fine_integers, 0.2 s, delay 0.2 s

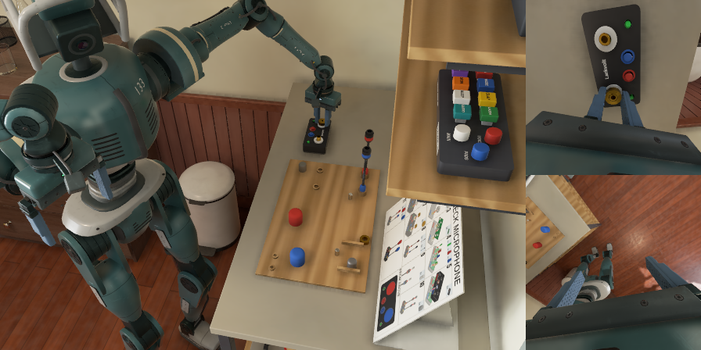R 321 -265 533, 0 0 -100, 0 -100 0, 110. L 214 684 51, 0 1 -100, -100 -5 0, 27. Base. Camera 931 -518 1152, -46 55 -69, 80 59 -6
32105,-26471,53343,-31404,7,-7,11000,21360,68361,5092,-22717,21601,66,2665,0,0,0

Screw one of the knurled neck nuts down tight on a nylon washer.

32107,-26456,53350,-31409,4,-10,11000,21243,68274,4892,-19581,24462,59,1354,4,2,-3
